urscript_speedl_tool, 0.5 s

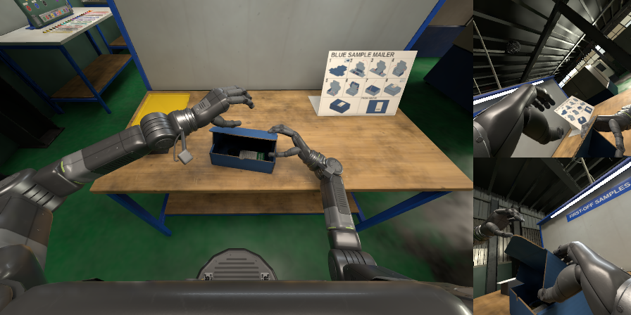R 130 449 414, -97 20 13, -6 -74 67, 68, tips 16 6 125, 21 89 126, 4 90 125, -13 89 122, -27 89 109. L 18 291 379, 74 53 41, -49 85 -21, 47, tips 15 -16 125, 21 -78 125, 4 -78 125, -12 -79 122, -28 -80 109. Base. Head 0 52. Camera 1426, 0 79 61, 100 0 0

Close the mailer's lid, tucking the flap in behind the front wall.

speedl(in_tool([-0.001, 0.000, 0.000, 0.00, 0.00, 0.00]), a=5) # right
rq_move(116) # right
set_thumb([-0.001, 0.006, 0.000]) # right
set_index([0.000, -0.002, 0.000]) # right
set_middle([0.000, -0.004, 0.000]) # right
set_ring([0.000, 0.000, 0.000]) # right
set_little([0.000, -0.005, 0.000]) # right
speedl(in_tool([-0.029, 0.015, 0.038, 0.00, 0.00, 0.00]), a=5) # left
rq_move(130) # left
set_thumb([0.000, 0.000, 0.000]) # left
set_index([0.000, 0.000, 0.000]) # left
set_middle([0.000, 0.000, 0.000]) # left
set_ring([0.000, 0.000, 0.000]) # left
set_little([0.000, 0.000, 0.000]) # left
set_base([0.000, 0.000, 0.000])
set_head([0.00, 0.00])
